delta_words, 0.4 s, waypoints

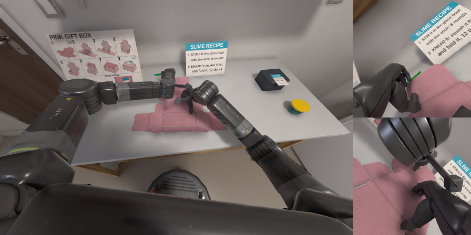R 54 512 402, 0 100 2, -33 -2 94, 90, tips 14 -5 124, 21 97 126, 4 102 125, -13 98 122, -27 97 106. L -30 490 576, 0 86 51, 0 51 -86, 22, tips 17 -18 106, 18 -66 103, 6 -44 74, -10 -40 66, -21 -39 60. Base. Head 6 54. Camera 1328, -1 85 53, 100 1 0

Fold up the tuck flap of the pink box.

R right 1 down 18 near 1 tipnear 1 close 15t502517502i499494501m500496500r500500500l500501499 L right 3 down 6 away 23 tipnear 15 tipleft 1 open 2t501500501i499494502m500500500l500500500 B500500500
